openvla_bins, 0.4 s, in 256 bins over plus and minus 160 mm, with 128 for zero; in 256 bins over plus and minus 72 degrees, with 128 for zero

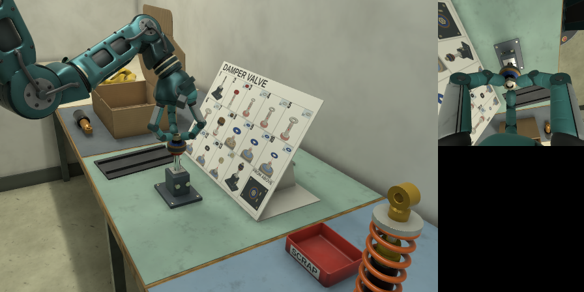R -101 -16 859, -4 91 42, -97 -14 22, 23, tips 0 -21 136, 16 9 135, -17 10 135. Base. Camera 501, 3 -91 -42

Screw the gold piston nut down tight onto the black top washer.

128 128 128 129 86 108 32 128 130 128 126 127 128 130 127 127 128 128 128
